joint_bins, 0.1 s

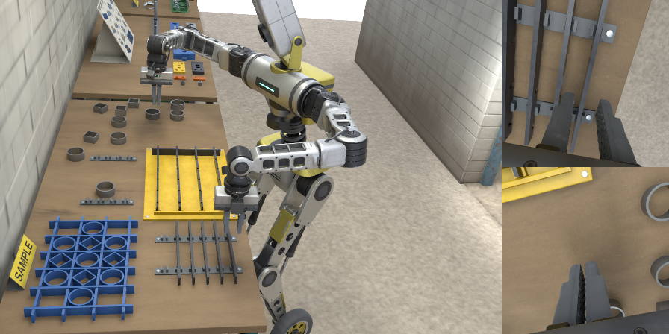R joints 86 84 -73 125 -83 100 -19, 325 -344 152, 0 0 -100, 87 -49 0, 4. L joints 101 59 -105 89 -84 84 -92, 479 345 94, 0 -1 -100, -86 51 0, 24. Torso joints 399. Base. Camera 1223 1248 975, -56 -65 -51, -79 61 10

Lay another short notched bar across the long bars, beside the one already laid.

128 128 128 128 128 128 128 16 128 128 128 127 128 128 128 55 128 128 128 128
